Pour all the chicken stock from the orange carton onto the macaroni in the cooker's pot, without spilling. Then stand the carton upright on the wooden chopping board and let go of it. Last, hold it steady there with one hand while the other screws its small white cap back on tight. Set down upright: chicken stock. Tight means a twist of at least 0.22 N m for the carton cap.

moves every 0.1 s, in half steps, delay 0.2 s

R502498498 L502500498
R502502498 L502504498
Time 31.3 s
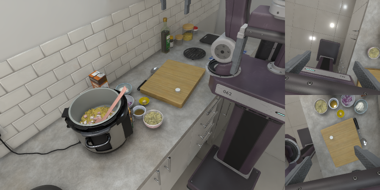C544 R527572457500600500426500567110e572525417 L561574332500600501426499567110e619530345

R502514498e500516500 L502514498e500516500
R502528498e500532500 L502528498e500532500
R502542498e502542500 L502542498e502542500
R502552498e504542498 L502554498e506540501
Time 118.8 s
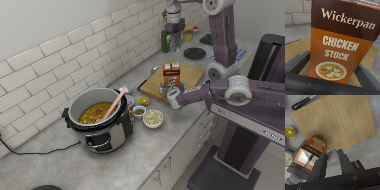C544 R533631477508599492570500572030e565557430 L523676455501542591600500499110e578622375

L503480457
L501480458
L502484468
L503490477
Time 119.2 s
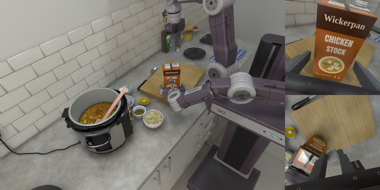C544 R533631477508599492570500572030e565557430 L523673448501542591600500499110e577616371

L503494488
hold
hold
hold
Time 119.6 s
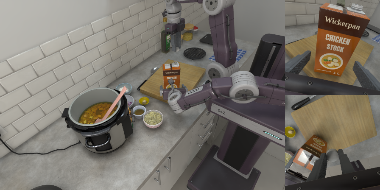C544 R533631477508599493570500572030e565557430 L523671444501542591600500499110e577613368

R497500488 L503496506
R489502477 L502492516
R481506464 L501486528
R476510455 L503482538
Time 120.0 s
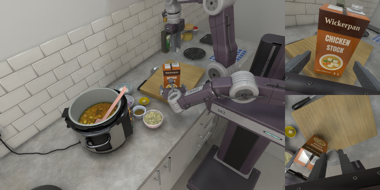C544 R533631475508599493570500572030e565557429 L523671445501542591600500499110e577613369

R476512453 L503480544
R478512454 L503480544
R484510466 L502484532
R489508479 L501488522
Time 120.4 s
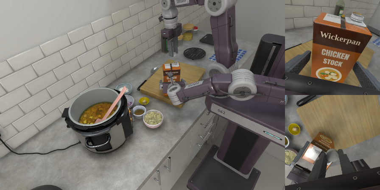C544 R528634467508599493570499572030e565556426 L523667454501542591600500499110e578614373

R497504490 L501492510
L502496502
hold
hold
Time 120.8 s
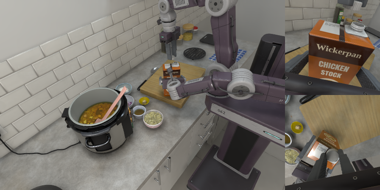C544 R526635463508599493570500572030e566556424 L523665458501542591600500499110e579615376

L502498498500500500460
L502498498500500500460
L502498498500500500460
L502498498500500500460
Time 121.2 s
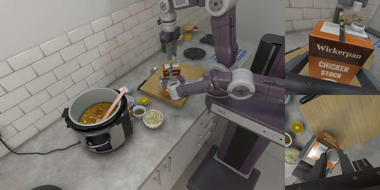C544 R526635463508599493570500572030e566556424 L523665458501542591600500499110e579615376

L502500498500500500490
L504500498500500500490
L504498498500500500490
hold
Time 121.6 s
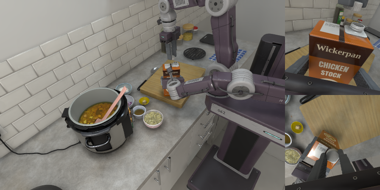C544 R526635463508599493570500572030e566556424 L523665458501542591600500499091e579615376

hold
hold
hold
hold
